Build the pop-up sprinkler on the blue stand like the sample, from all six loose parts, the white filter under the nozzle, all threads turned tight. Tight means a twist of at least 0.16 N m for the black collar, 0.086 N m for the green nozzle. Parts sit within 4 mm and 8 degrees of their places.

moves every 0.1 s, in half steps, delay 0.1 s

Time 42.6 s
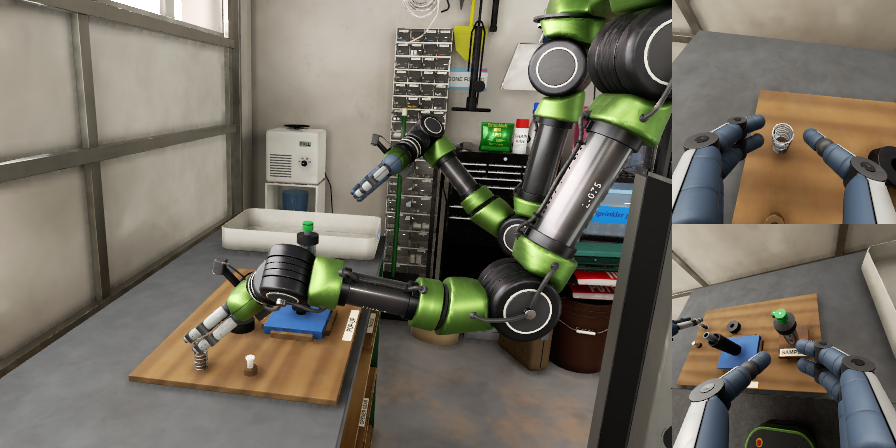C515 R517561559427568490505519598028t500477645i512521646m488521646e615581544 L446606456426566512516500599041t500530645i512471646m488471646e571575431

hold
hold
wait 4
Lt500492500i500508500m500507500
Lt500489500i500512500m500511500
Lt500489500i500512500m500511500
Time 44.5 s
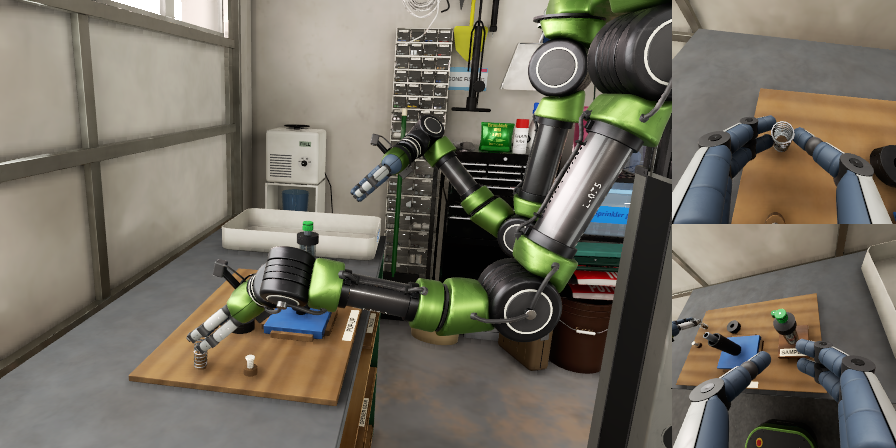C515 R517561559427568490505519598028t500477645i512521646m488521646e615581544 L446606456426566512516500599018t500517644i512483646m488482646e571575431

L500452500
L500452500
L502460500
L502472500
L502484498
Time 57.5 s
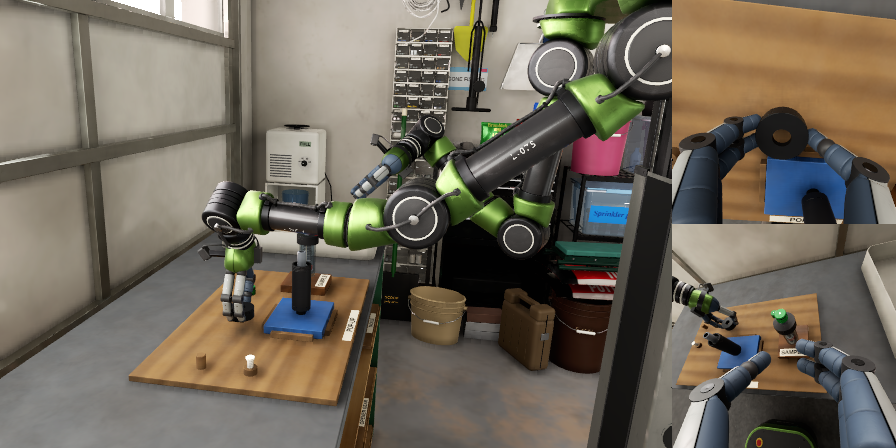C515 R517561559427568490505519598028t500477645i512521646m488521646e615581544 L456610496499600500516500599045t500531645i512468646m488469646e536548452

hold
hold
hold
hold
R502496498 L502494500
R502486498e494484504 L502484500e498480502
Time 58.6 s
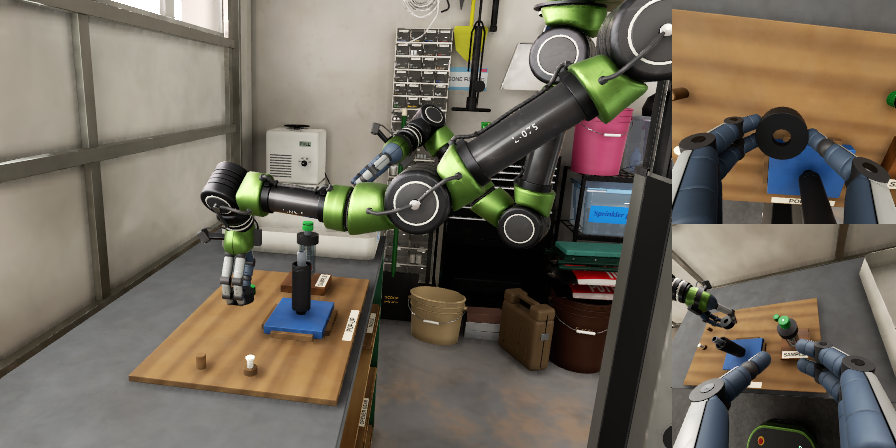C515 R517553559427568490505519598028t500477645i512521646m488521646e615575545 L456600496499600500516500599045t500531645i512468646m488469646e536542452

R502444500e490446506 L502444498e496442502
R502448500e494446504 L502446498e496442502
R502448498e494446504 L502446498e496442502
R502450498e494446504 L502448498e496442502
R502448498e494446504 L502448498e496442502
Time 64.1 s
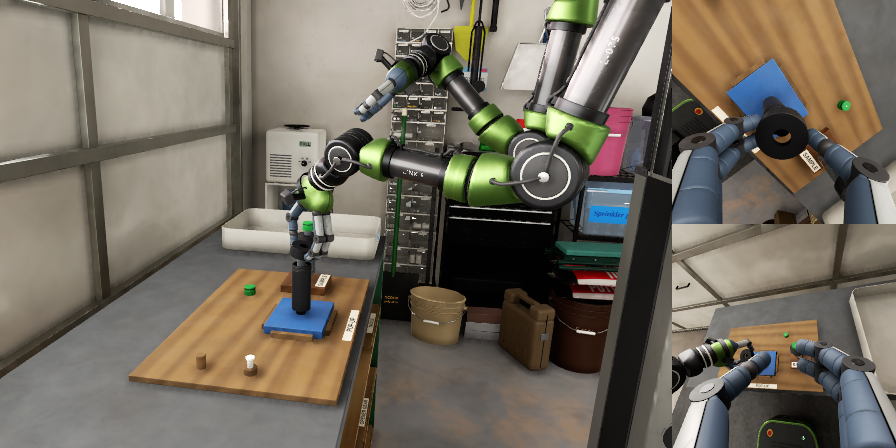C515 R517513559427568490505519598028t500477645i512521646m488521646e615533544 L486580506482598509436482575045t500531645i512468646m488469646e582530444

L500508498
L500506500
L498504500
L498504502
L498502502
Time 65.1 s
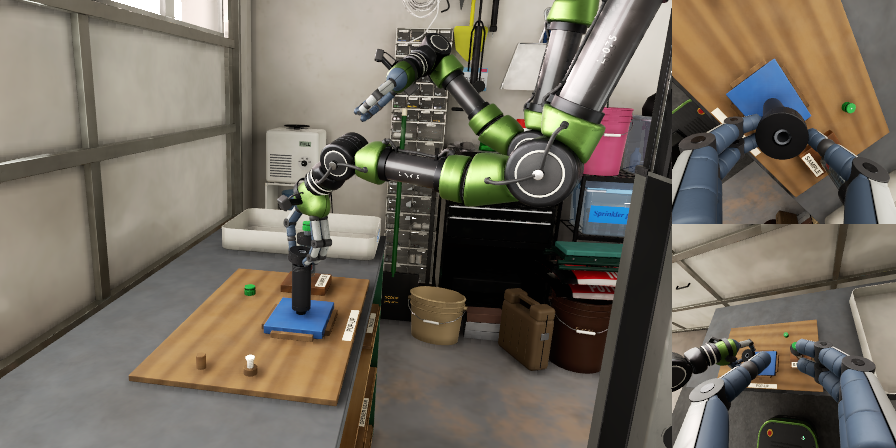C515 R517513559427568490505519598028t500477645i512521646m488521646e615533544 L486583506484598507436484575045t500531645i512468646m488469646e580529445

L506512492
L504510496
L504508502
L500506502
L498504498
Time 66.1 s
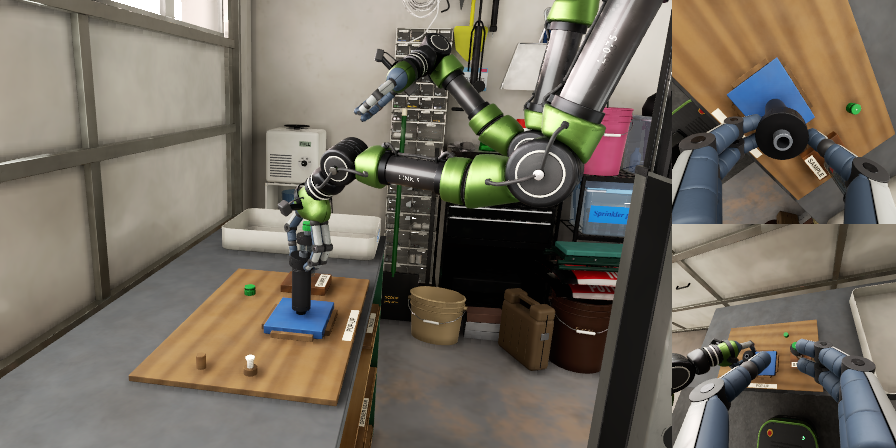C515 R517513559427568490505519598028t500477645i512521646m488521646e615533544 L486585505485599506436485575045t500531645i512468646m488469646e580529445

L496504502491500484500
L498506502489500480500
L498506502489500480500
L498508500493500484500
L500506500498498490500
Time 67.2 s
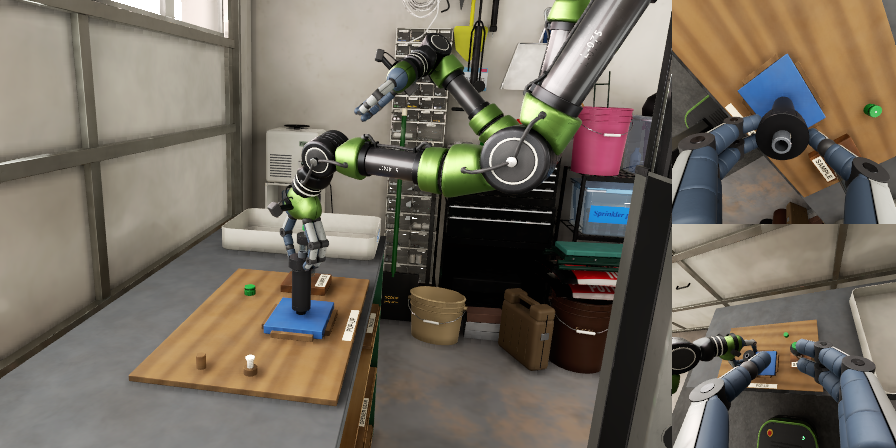C515 R517513559427568490505519598028t500477645i512521646m488521646e615533544 L485586506500600499434500575045t500532645i512469646m488469646e572525449

L504504496507548514500t500489498i500511498
L504504496502568510500t500490498i500510498m500508499
L502504496498596508500i500509499m500507499
L502504498496620506500
L502504498494634506500i500508499m500506499
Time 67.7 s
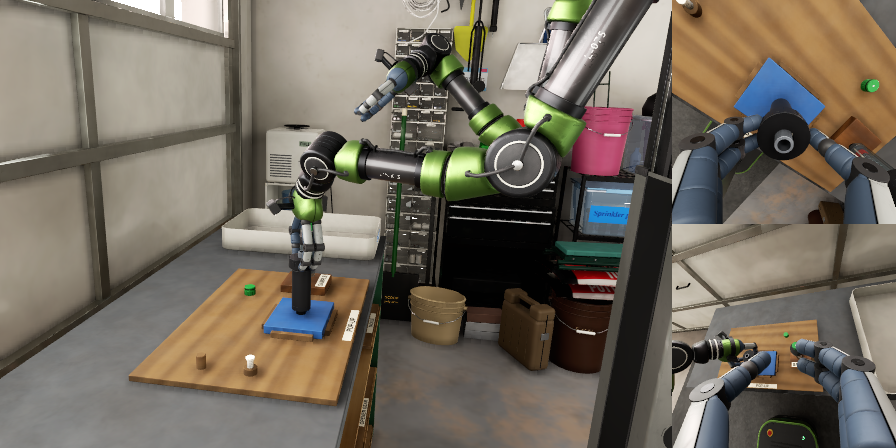C515 R517513559427568490505519598028t500477645i512521646m488521646e615533544 L486586505494600503466495594046t500533645i512469645m488470646e572526447

L502504498494642506500
L502504496494642506500t500490498
L502504496492644504500
L502504496492644504500
L502502498490644504500
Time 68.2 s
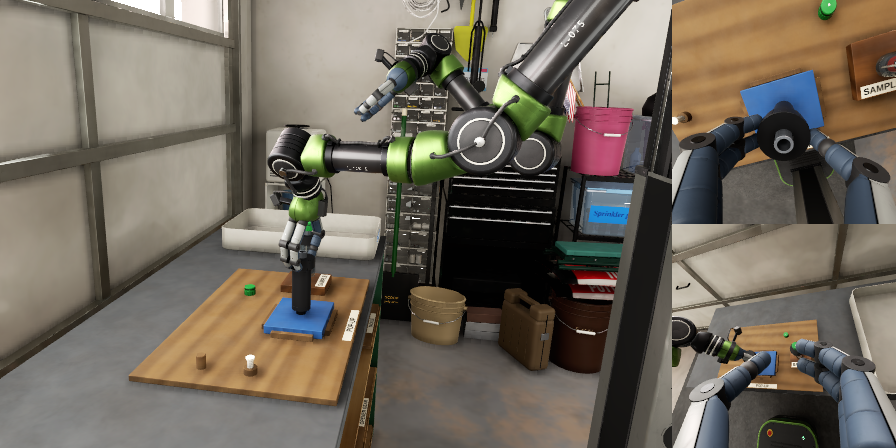C515 R517513559427568490505519598028t500477645i512521646m488521646e615533544 L486586505492600504559502581046t500533645i512469646m488470646e557517453

L502502498490642504500
L502502496490642506500
L502502496490642506500
L502502496490642506500
L502500498488642506500
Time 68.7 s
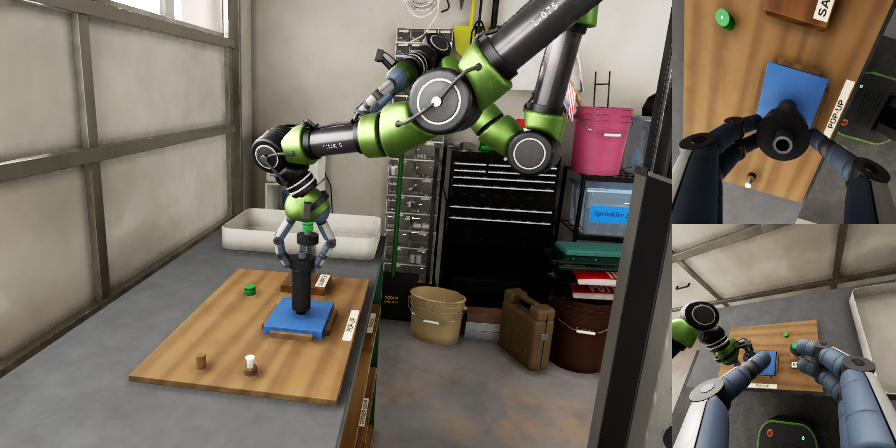C515 R517513559427568490505519598028t500477645i512521646m488521646e615533544 L486587505492600505599508491046t500532645i512469646m488470646e545504463

L502500498488642506500
L502502498488642508500
L502502498490642508500
L502502498490642508500
L502502498490642508500
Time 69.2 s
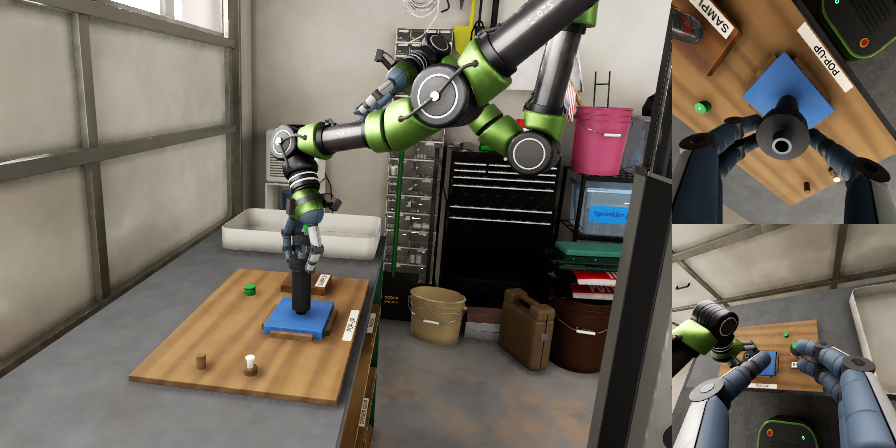C515 R517513560427568490505519598028t500477645i512521646m488521646e615533544 L486587505493600505544508410046t500532645i512469646m488469646e549504470

L502502498488642508500
L502502498488642510500
L502502498490642510500
L502502496490642510500
L502500496490642510500
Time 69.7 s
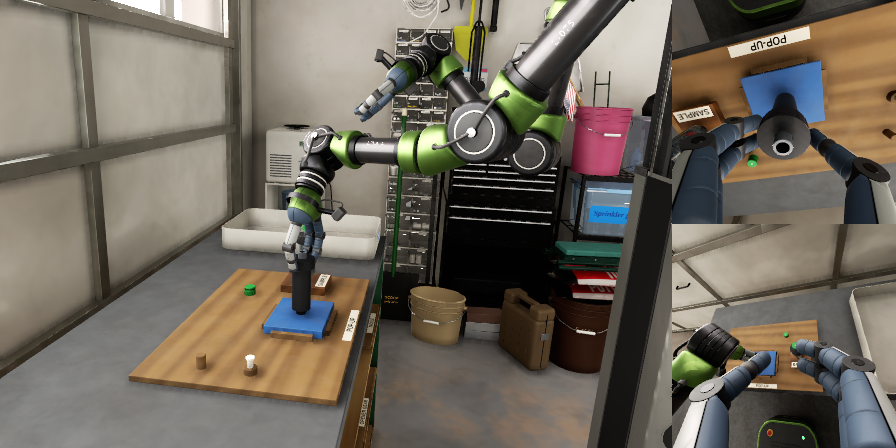C515 R517513560427568490505519598028t500477645i512521646m488521646e615533544 L485587505494600505446501416046t500533645i512469646m488470646e564518463

L502500496490642510500
L502502496492636510500
L500500496494626510500i500507499m500504500
L500500498496606510500
L500500498498582508500
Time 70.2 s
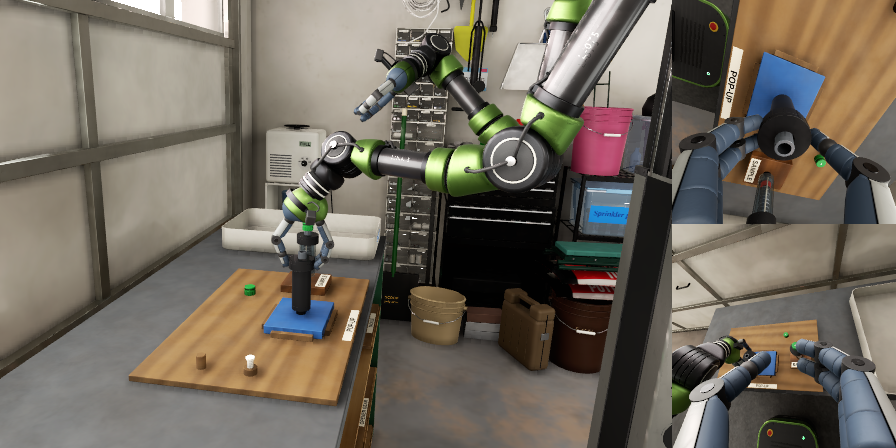C515 R517513560427568490505519598028t500477645i512521646m488521646e615533544 L486587505495600503400495499046t500533645i512470645m488470646e575526452

L498498498500550506500
L498498498502526504500
L500498498502510504500
L500500498
hold
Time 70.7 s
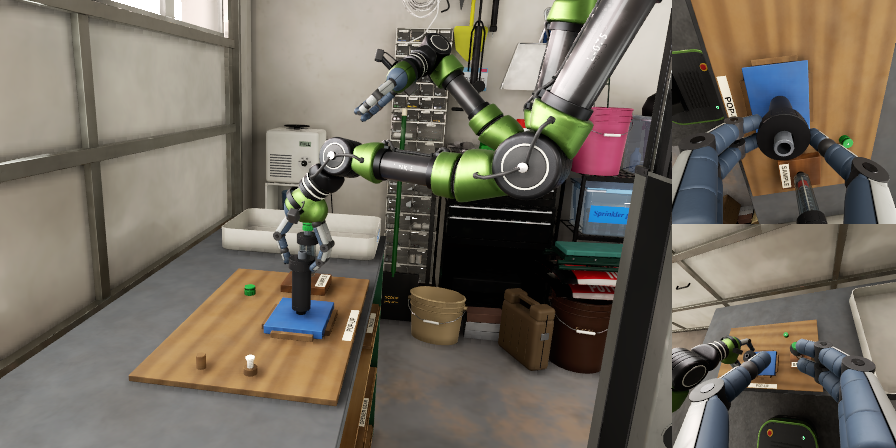C515 R517513560427568490505519598028t500477645i512521646m488521646e615533544 L486587505494600504407493536046t500532645i512469646m488469646e577527449

hold
L500500496502498502500t500495499i500504499m500503499
L500498496502496500500t500501500i500501500m500501500
L502498496502494500500t500502500i500499500m500499500
L502498496502488500500t500503500i500497500m500497500
L502498496504466500500t500503500i500496500m500496500
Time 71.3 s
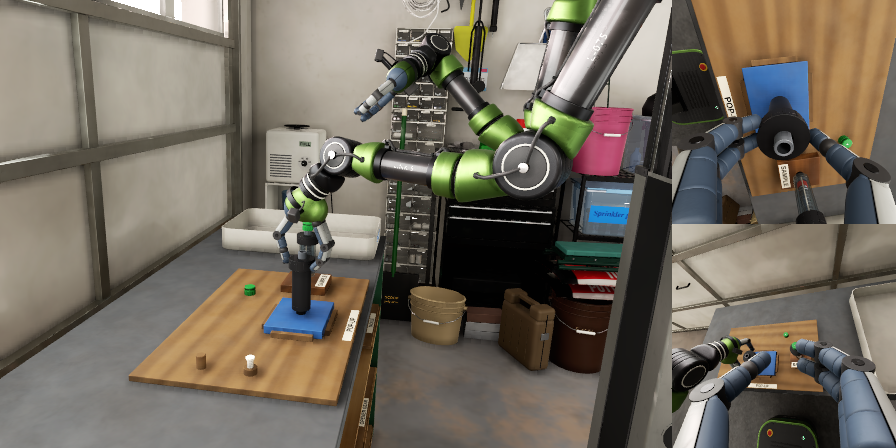C515 R517513560427568490505519598028t500477645i512521646m488521646e615533544 L486587505494600503407493535050t500534645i512467646m488468646e577527449

L502498498506442498500t500505500i500495500m500494500
L502500500508412496500t500503500
L502500500508390496500t500502500i500498501m500497500
L500500500508376496500
L500498498508370496500
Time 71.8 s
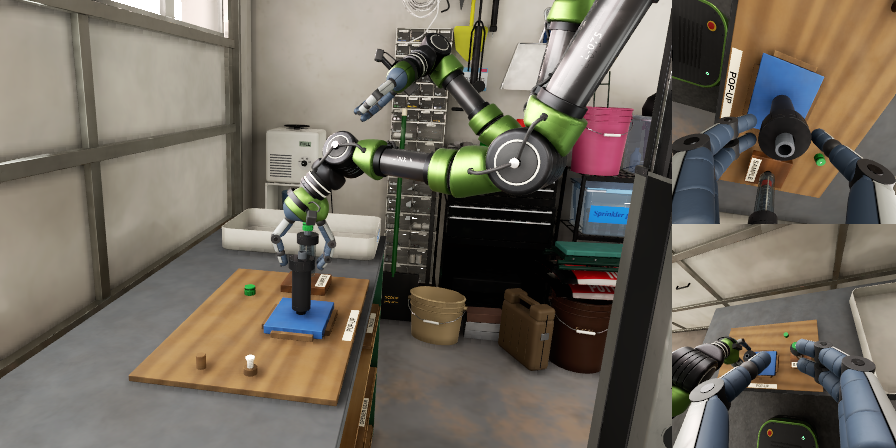C515 R517513559427568490505519598028t500477645i512521646m488521646e615533544 L486587505494600505402495482059t500539645i512462646m488462646e576526452

L500498500508368496500
L500500498508368496500
L500500498508368494500
L500500498506368494500
L500498498508368494500
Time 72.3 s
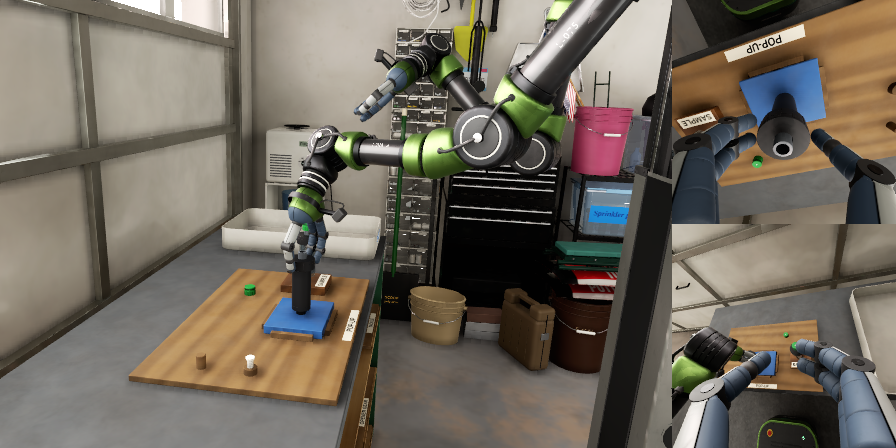C515 R517513560427568490505519598028t500477645i512521646m488521646e615533544 L486587505493600505457502410059t500539645i512462647m488462646e565518463

L502498496508368494500
L502498496508368492500
L502498496508368492500
L502498496508368492500
L502500496508368492500
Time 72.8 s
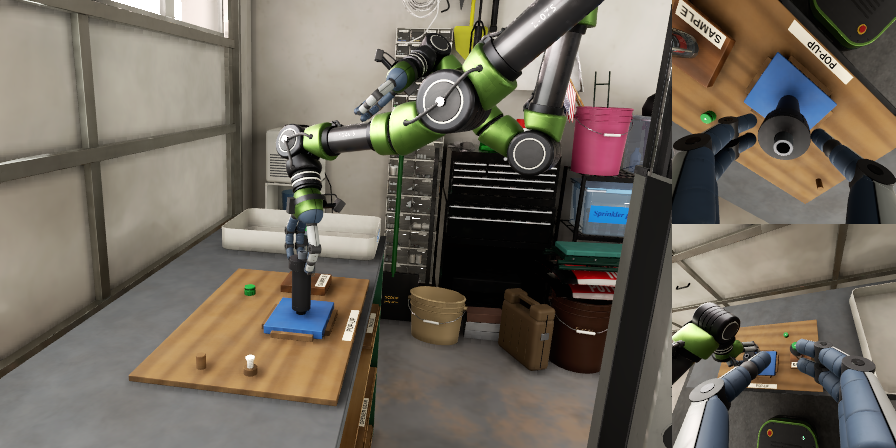C515 R517513560427568490505519598028t500477645i512521646m488521646e615533544 L486587505492600505549508413059t500539645i512462647m488462646e550505470

L502500496508368492500
L502500496508368492500
L502500496510368492500
L502500496510368492500
L502500498510368494500
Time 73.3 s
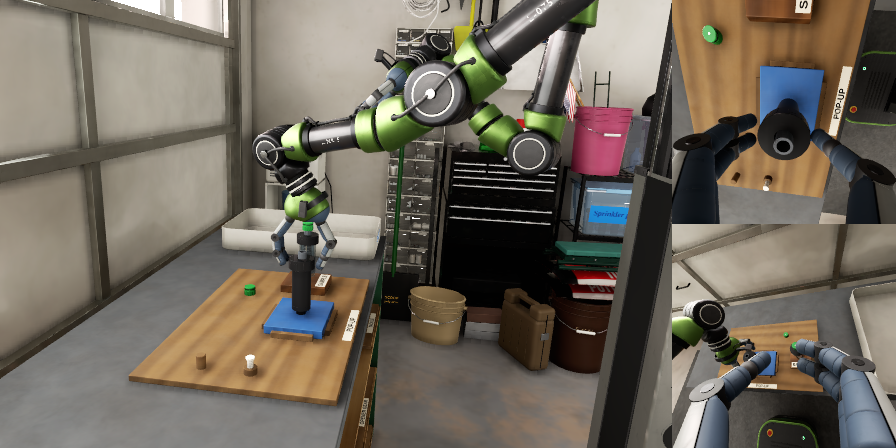C515 R517513560427568490505519598028t500477645i512521646m488521646e615533544 L486587505493600504599508491059t500539645i512462647m488462646e544502465

L504500498510368494500
L504500498510368494500
L504500498512368492500
L504500498512368492500
L504500498512368494500
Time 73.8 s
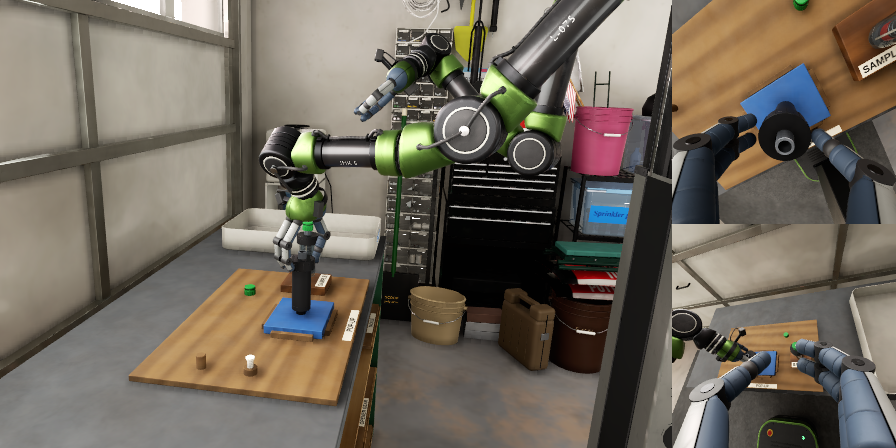C515 R517513559427568490505519598028t500477645i512521646m488521646e615533544 L486586505493600503565502576059t500539645i512462647m488462646e554515454

L504500498510368494500
L504500500510368494500
L502500500510374494500
L502500500510384496500
L500500500508402498500
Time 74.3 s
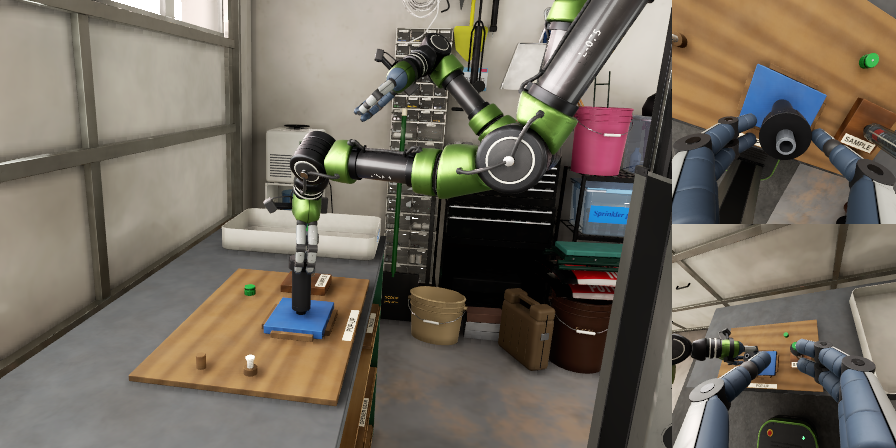C515 R517513559427568490505519598028t500477645i512521646m488521646e615533544 L486586505494600503476495597059t500539645i512462647m488462646e569525448

L502500502508424500500
L502500500504452500500
L502502500
hold
hold
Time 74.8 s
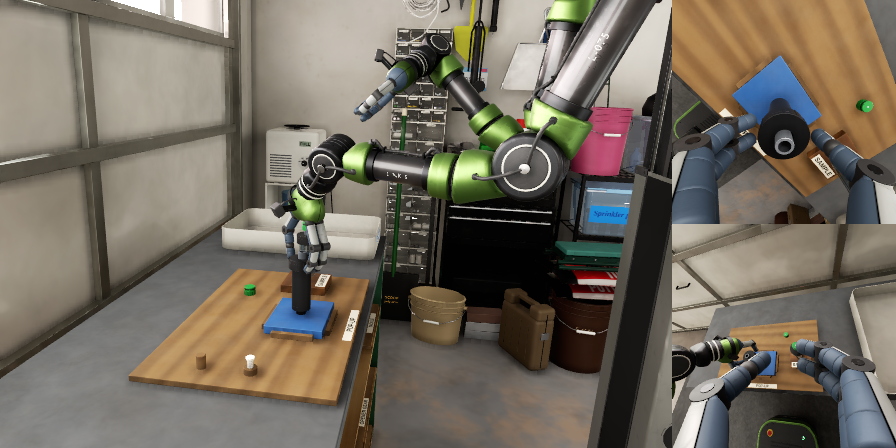C515 R517513559427568490505519598028t500477645i512521646m488521646e615533544 L486586505493600504438492578059t500539645i512462647m488462646e576527447

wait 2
Lt500492500i500508500m500508500
Lt500499500i500501500m500501500
Lt500495499i500504499m500504500
Lt500499500i500505500m500505500
Lt500499500i500505500m500505500
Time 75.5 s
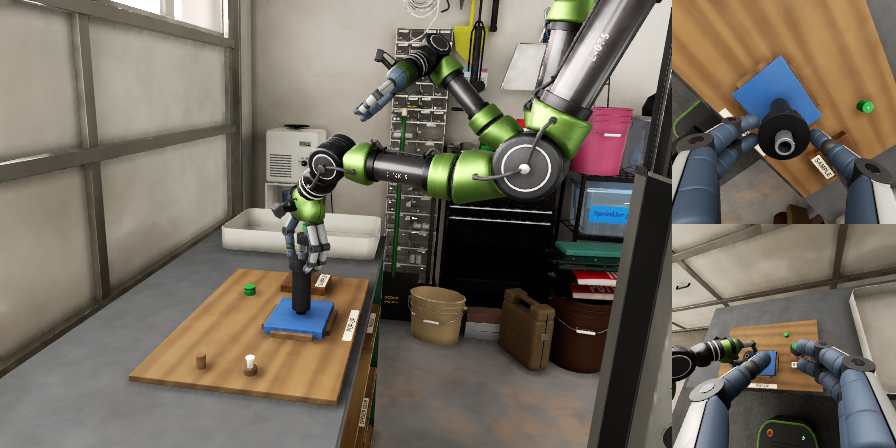C515 R517513559427568490505519598028t500477645i512521646m488521646e615533544 L486586505493600504438493578052t500535645i512466646m488466646e576527447

Lt500501500i500505500m500505500
Lt500498500i500501500m500501500
Lt500494499i500503499m500503499
Lt500490498i500506499m500505499
Lt500489498i500507499m500507499
L502500498500506500500i500508499
L502500498500518502500m500508499
L502500498498536502500
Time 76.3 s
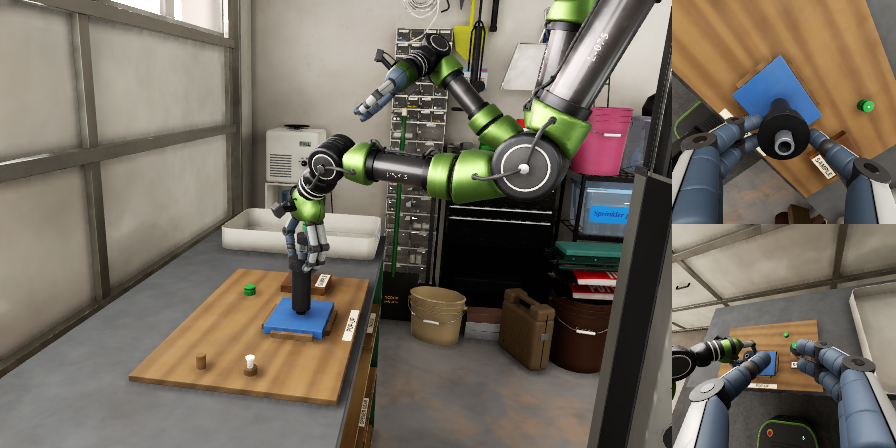C515 R517513560427568490505519598028t500477645i512521646m488521646e615533544 L486586505493600504439493579047t500533645i512469647m488469646e576527447

L502500498498556502500i500508498
L502502498496582504500
L502502498494606504500
L502502498492626506500
L502500498492636506500
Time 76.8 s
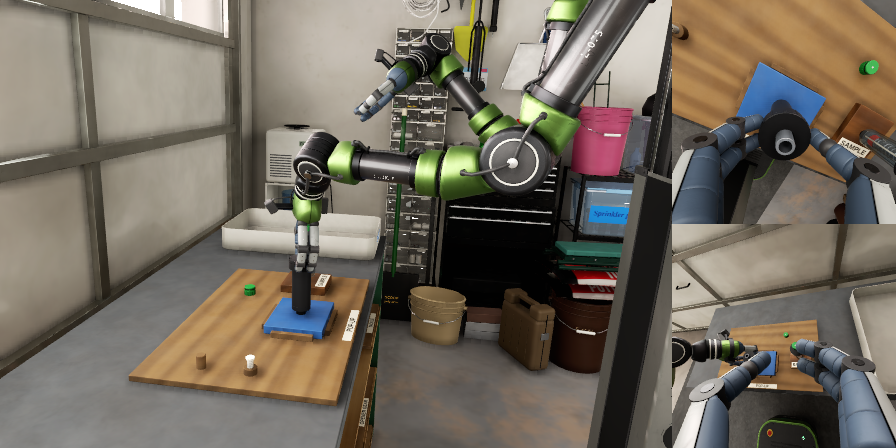C515 R517513560427568490505519598028t500477645i512521646m488521646e615533544 L486587505493600504487496599046t500534645i512470646m488470647e571525447

L502500498492640506500
L502500498492640506500
L502500498490642506500
L502500498490642506500
L502500498490640506500
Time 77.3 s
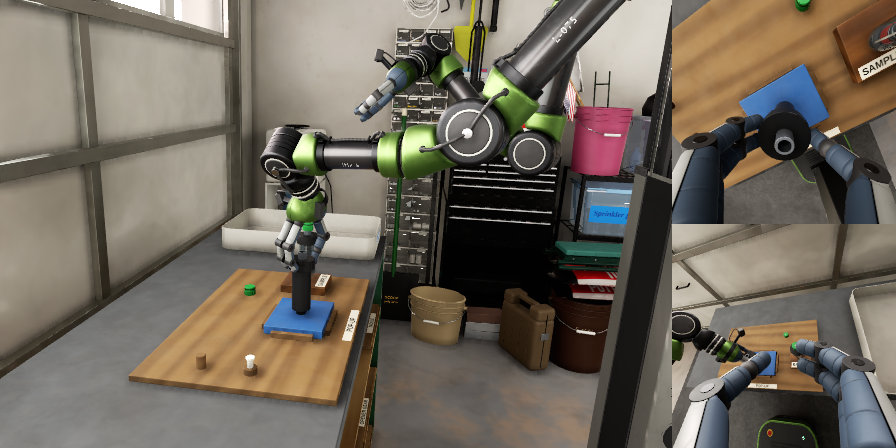C515 R517513559427568490505519598028t500477645i512521646m488521646e615533544 L486587505492600505577503564046t500533645i512470647m488470647e555516454

L502500498488640506500
L502500498488640506500
L502500498488640506500
L502500498490640506500
L502500498490640506500
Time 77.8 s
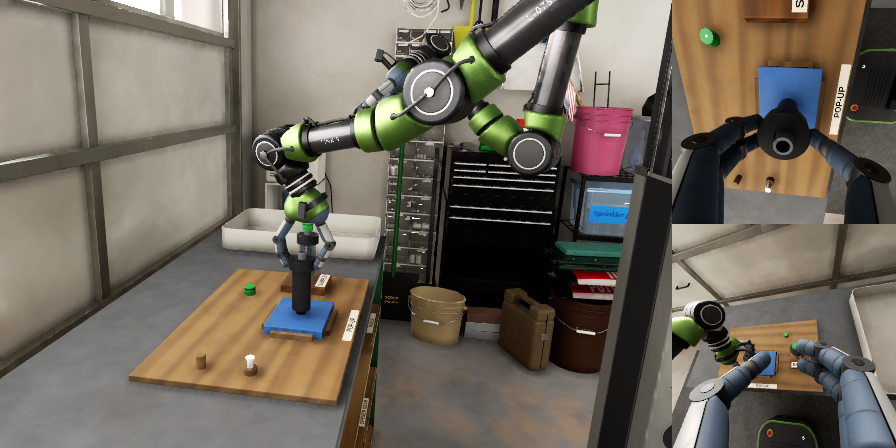C515 R517513560427568490505519598028t500477645i512521646m488521646e615533544 L486587505493600504595508469046t500533645i512469647m488470647e543502465

L504500498490640508500
L502500498490640508500
L502500498490640508500
L502500498490642508500
L502500498490642508500
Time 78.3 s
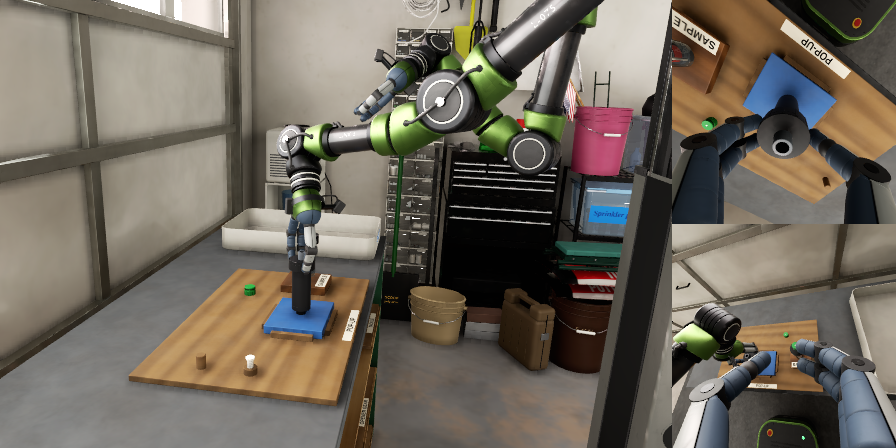C515 R517513560427568490505519598028t500477645i512521646m488521646e615533544 L486587505494600505523506403046t500533645i512469646m488470647e550505470

L502500496490642508500
L502500496490640508500
L502500496490640510500
L502500496492640510500
L502500496492642510500
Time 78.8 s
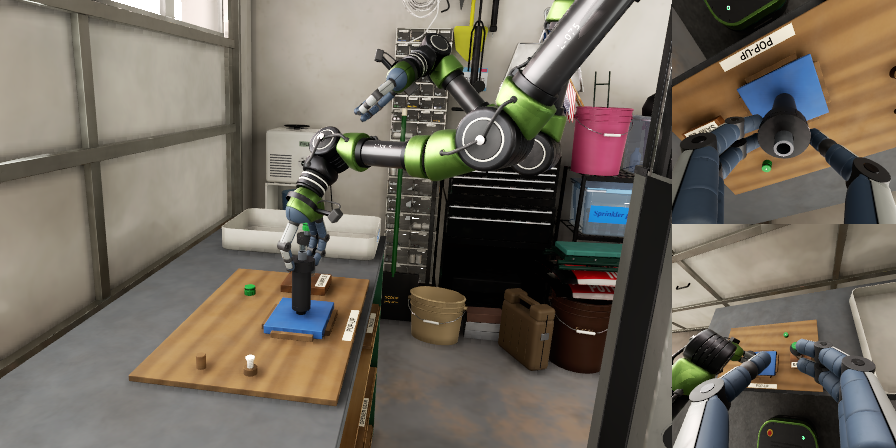C515 R517513560427568490505519598028t500477645i512521646m488521646e615533544 L486587505495600504429499429046t500533645i512469646m488471647e566519462

L502500496492638510500
L502500496492630510500
L500500496494614510500
L500500496498594508500
L498500496500566508500
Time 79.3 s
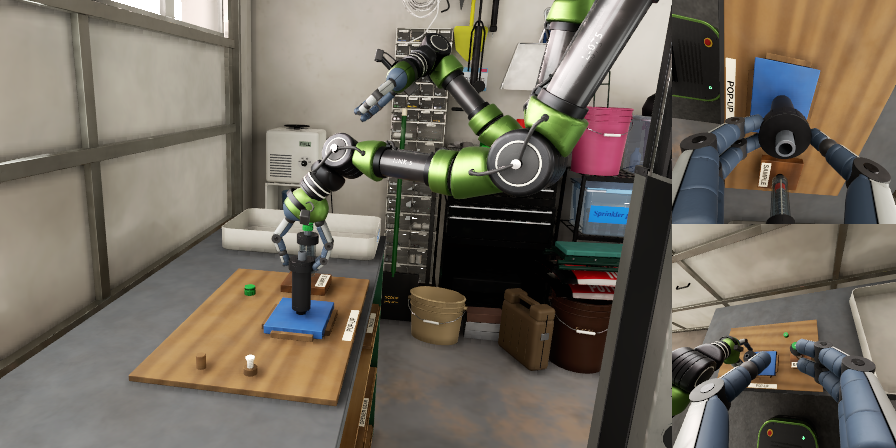C515 R517513560427568490505519598028t500477645i512521646m488521646e615533544 L486587505495600503401494515046t500534645i512470646m488471646e576526451

hold
L498500496502516504500
hold
hold
hold
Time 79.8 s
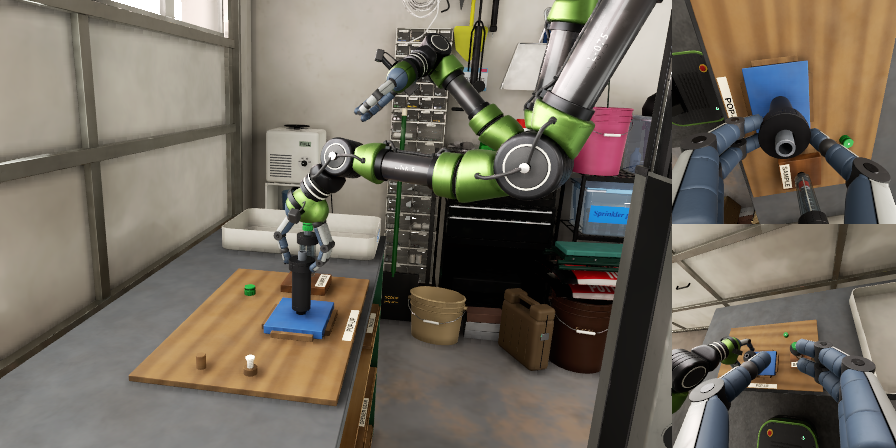C515 R517513560427568490505519598028t500477645i512521646m488521646e615533544 L486587505493600503407493537046t500534645i512470646m488471646e578527449

Lt500492499i500506500m500504499
L500500496502496500500t500497500i500502500m500502500
L500500496502492500500t500501500i500499500m500499500
L500502498504486500500t500503500i500498500m500498500
L500502498504466500500t500504500i500497500m500497500
L502502498506442498500t500504500i500496500m500497500
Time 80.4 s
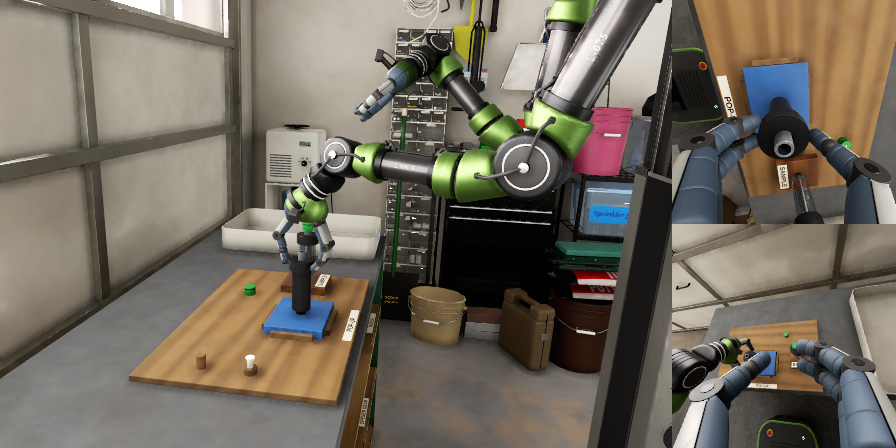C515 R517513560427568490505519598028t500477645i512521646m488521646e615533544 L486587505493600503406493532051t500535646i512467646m488468646e577527449

L502502498508414496500i500495500m500494500
L502500498508390496500m500495500
L502500500508376496500
L500498500508370496500
L500500500508368496500
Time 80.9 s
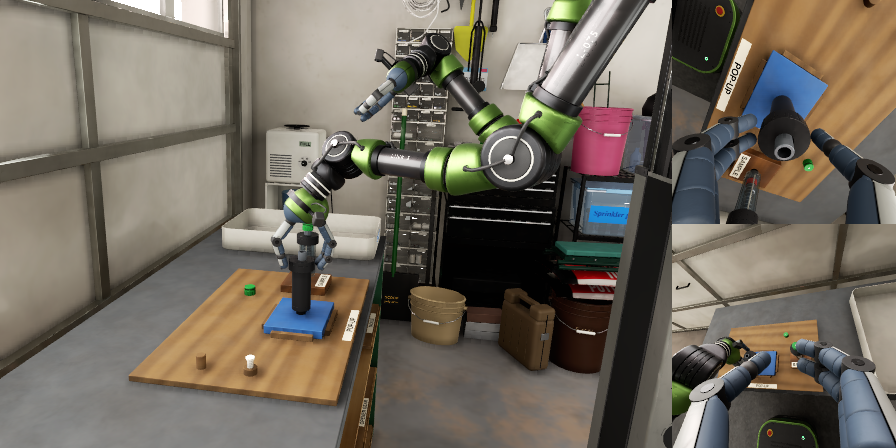C515 R517513559427568490505519598028t500477645i512521646m488521646e615533544 L486587505494600504407496464059t500539646i512463646m488462646e574525454

L498500498508366496500
L500500498508366494500
L500498498508368494500
L502498498508368494500
L502498496508368494500
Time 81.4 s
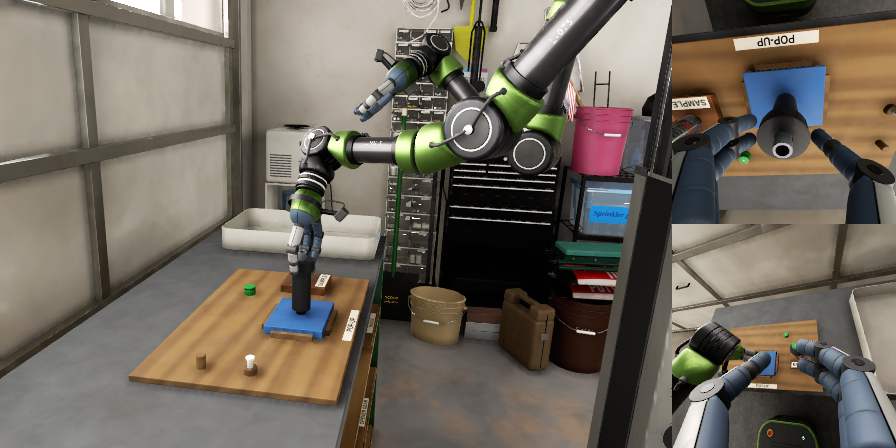C515 R517513560427568490505519598028t500477645i512521646m488521646e615533544 L486587505493600505476503403059t500539646i512463646m488462646e562515465

L502498496508368492500
L502498496508368492500
L502500496508368492500
L502500496508368492500
L502500496508368492500
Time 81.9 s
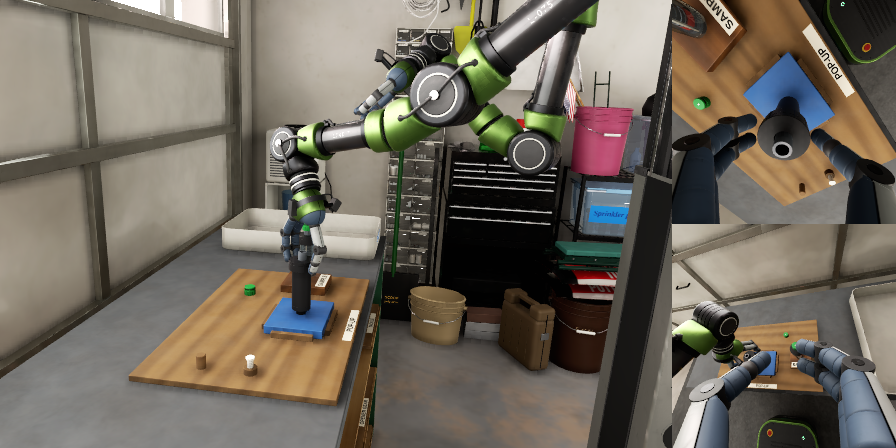C515 R517513560427568490505519598028t500477645i512521646m488521646e615533544 L486587505492600505565509425059t500539646i512462646m488462646e547503470

L502498496508368492500
L502500496508368492500
L502500496510368492500
L502500498510368494500
L504500498510368494500
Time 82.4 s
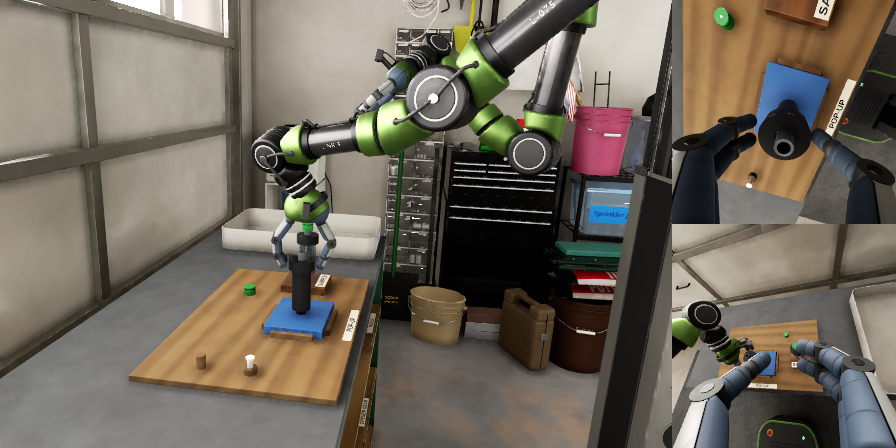C515 R517513560427568490505519598028t500477645i512521646m488521646e615533544 L486587505493600504599507510059t500539646i512462646m488462646e545504463

L504500498510368494500
L504500498512368494500
L504500498512368494500
L504500498512368494500
L504500500510368494500
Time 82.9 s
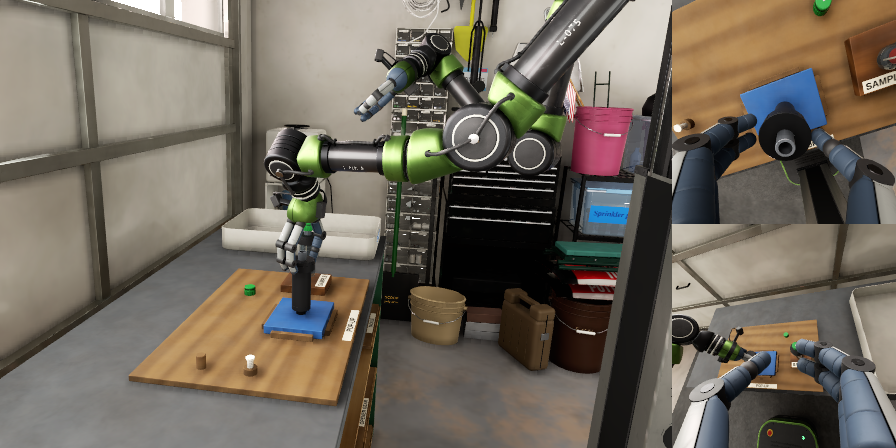C515 R517513559427568490505519598028t500477645i512521646m488521646e615533544 L486587505493600503549501587059t500539646i512462646m488462646e557518452

L502500500510370494500
L502500500510376494500
L502500500510384496500
L502500500510402498500
L502502502508424500500
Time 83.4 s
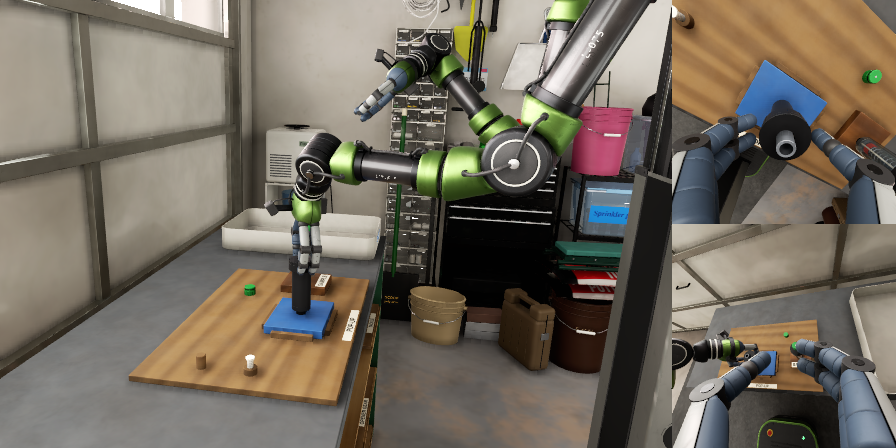C515 R517513559427568490505519598028t500477645i512521646m488521646e615533544 L486587505494600503461495592059t500539646i512462646m488462646e571526447

L502502500506452500500
hold
hold
hold
hold
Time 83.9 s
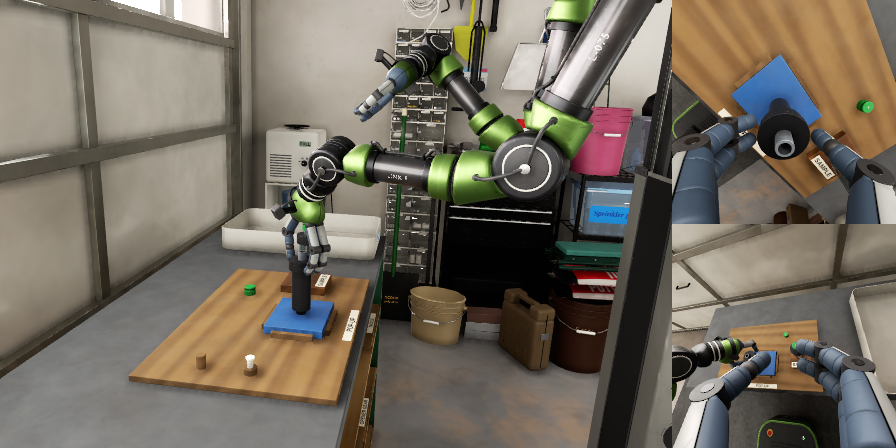C515 R517513559427568490505519598028t500477645i512521646m488521646e615533544 L486587505493600505438492578059t500539646i512462646m488462646e576527446

hold
Lt500492500i500508500m500508500
Lt500498500i500501500m500501500
Lt500495499i500504500m500504500
Lt500499500i500505500m500505500
Lt500499500i500505500m500505500
Li500505500m500505500
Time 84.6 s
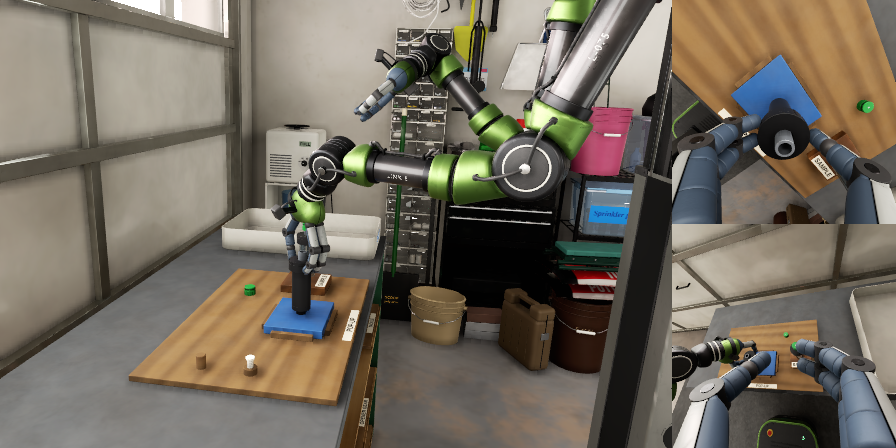C515 R517513559427568490505519598028t500477645i512521646m488521646e615533544 L486587505493600505438492578050t500535645i512468646m488468647e576527446

Lt500498500i500501500m500501500
Lt500494499i500503500m500503500
Lt500490498i500506499m500506499
Lt500489498i500507499m500507499
L502500498500506500500t500489498i500509498m500508498
L502500498498518500500
L502500498498536502500
L502500498496556502500
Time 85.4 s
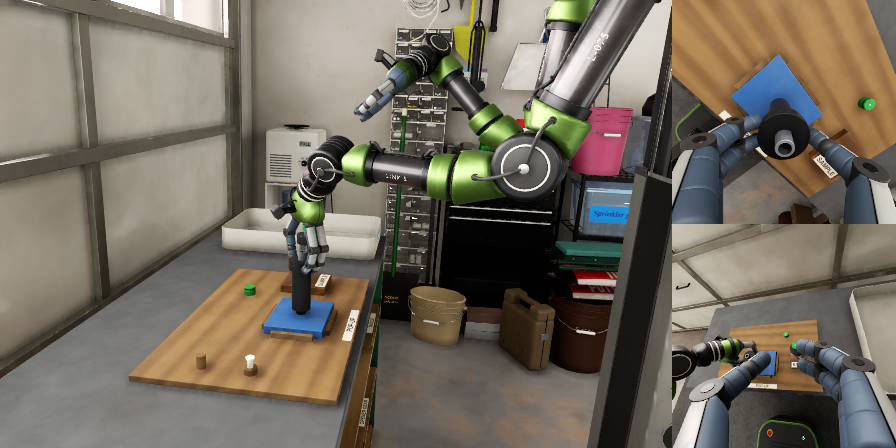C515 R517513559427568490505519598028t500477645i512521646m488521646e615533544 L486587505493600504442493581046t500533645i512469647m488470646e576527447

L502502498494580504500
L502502498492606506500
L502502498492626506500
L502500498492638506500
L502500498492640504500
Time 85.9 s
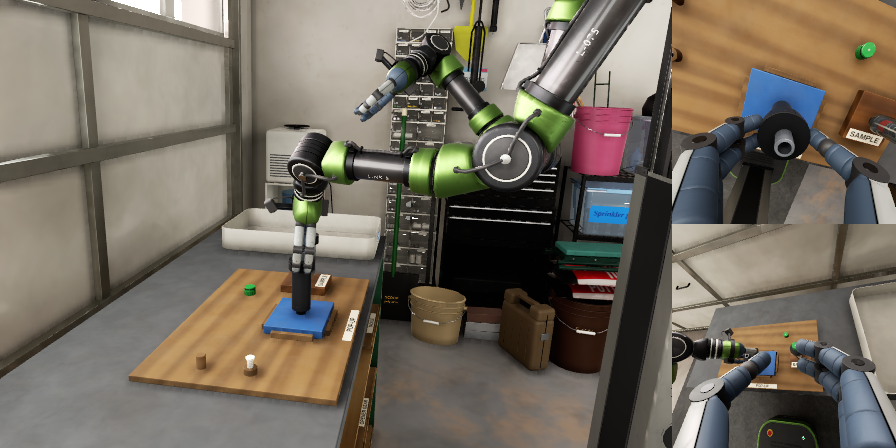C515 R517513560427568490505519598028t500477645i512521646m488521646e615533544 L486587505492600503506497600046t500533645i512469647m488470646e568524448

L502500498492642504500
L502500498490642504500
L502500498490642506500
L502500498488640506500
L502500496488640506500
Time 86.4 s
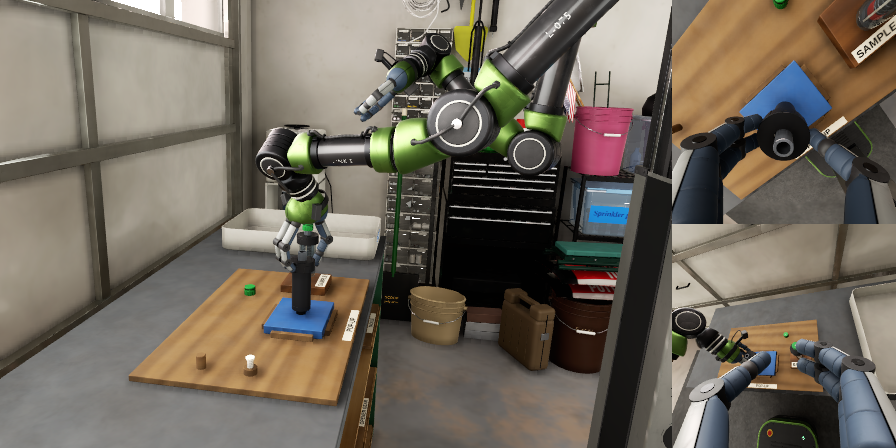C515 R517513559427568490505519598028t500477645i512521646m488521646e615533544 L486588505493600505588504547046t500532645i512469647m488470646e552513456

L502500496488640506500
L502500498488642508500
L502500498488642508500
L502500498488640508500
L502500498490640508500
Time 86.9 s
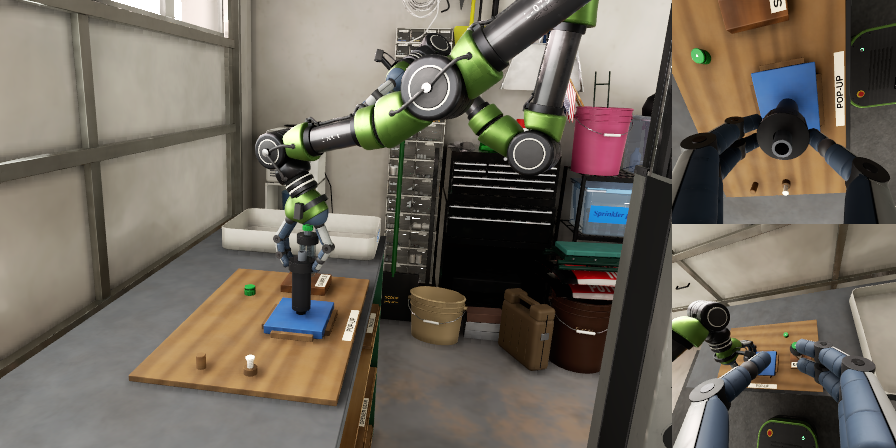C515 R517513560427568490505519598028t500477645i512521646m488521646e615533544 L486588505494600505586508450046t500532645i512468647m488469647e543500467

L502500498490640508500
L502500498490642508500
L502500498490642510500
L502500498490642510500
L502500498490640510500
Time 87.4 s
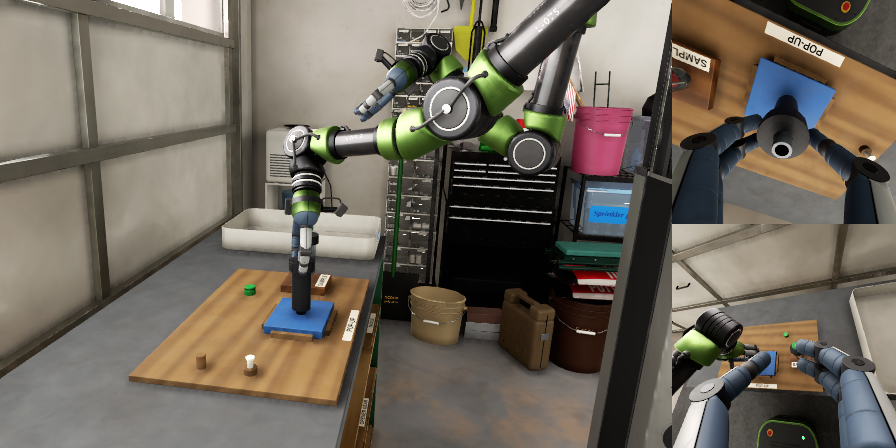C515 R517513560427568490505519598028t500477645i512521646m488521646e615533544 L486588505494600505503505400046t500532645i512469647m488470647e553508469

L502500498490640510500
L502500496490642510500
L502500496492642510500
L502500496492642510500
L502500496492638510500
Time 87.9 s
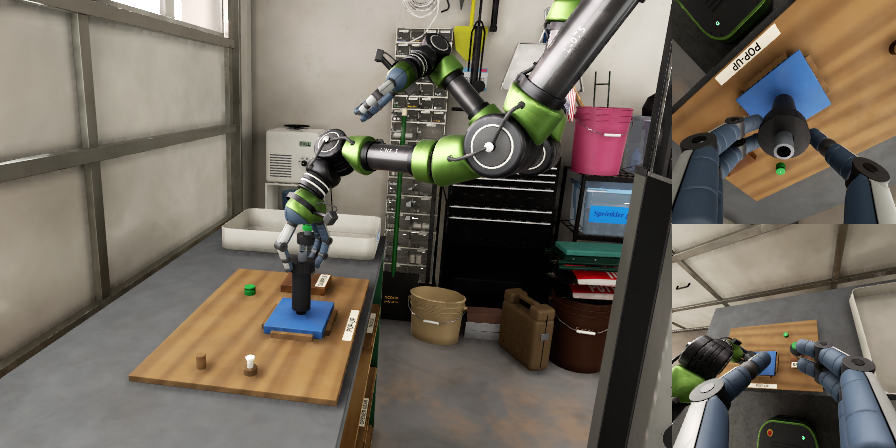C515 R517513560427568490505519598028t500477645i512521646m488521646e615533544 L486588505495600504417498445046t500533645i512469646m488470646e569521459

L500500496492630510500
L500500498494614510500
L500500498496594510500
L500498498500566508500
L498498498502538506500
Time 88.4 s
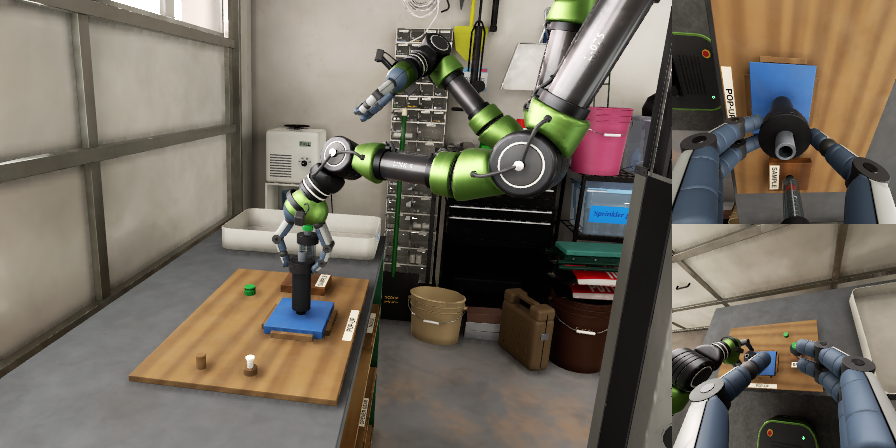C515 R517513560427568490505519598028t500477645i512521646m488521646e615533544 L486588505495600503403494525046t500534646i512470646m488471646e577527450

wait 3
L500500498
Lt500492498i500506499m500505500
Lt500497500i500502500m500502500
L500500498502496502500t500501500i500499500m500499500
L500500498502494502500t500502500i500498500m500498500
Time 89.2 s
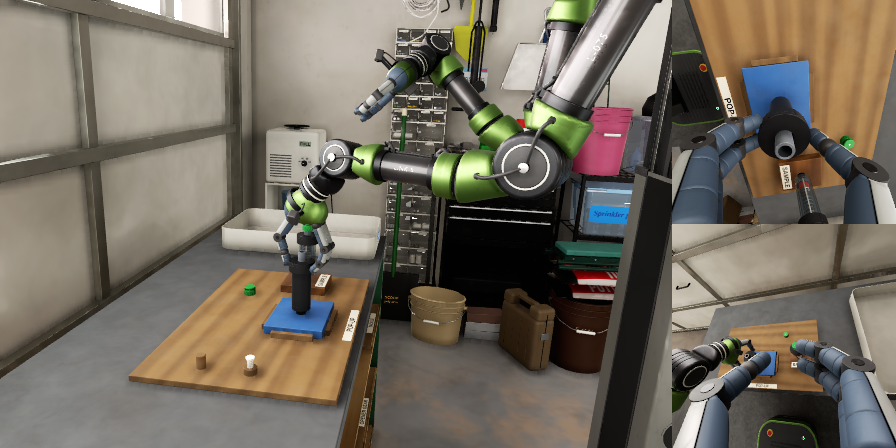C515 R517513560427568490505519598028t500477645i512521646m488521646e615533544 L486588505494600504407493536047t500533646i512469646m488470646e577527449

L502502498502488502500t500504500i500497500m500497500
L502502498504468500500t500504500i500496500m500496500
L502502498506442498500t500504500i500496500m500494500
L502500498506412496500i500496500
L502500500508390496500m500497500
